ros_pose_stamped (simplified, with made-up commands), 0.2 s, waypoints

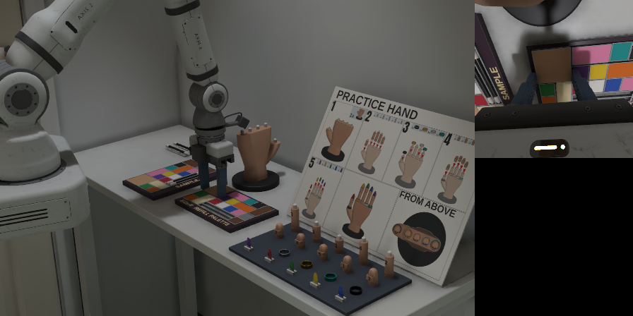R 478 74 26, 0 0 -100, 30 -95 0, 55. Base. Camera -34 -1532 737, 31 88 -35, 94 -35 -4
pose: {position: {x: 0.4779, y: 0.0738, z: 0.0262}, orientation: {x: 0.988, y: 0.152, z: -0.002, w: 0.001}}
gripper: {position: 0.0551}
base: {forward: 0.0000, left: 0.0000, turn_left: 0.000}

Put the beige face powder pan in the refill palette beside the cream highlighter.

pose: {position: {x: 0.4779, y: 0.0738, z: 0.0259}, orientation: {x: 0.988, y: 0.152, z: 0.002, w: -0.002}}
gripper: {position: 0.0591}
base: {forward: 0.0001, left: 0.0000, turn_left: 0.000}
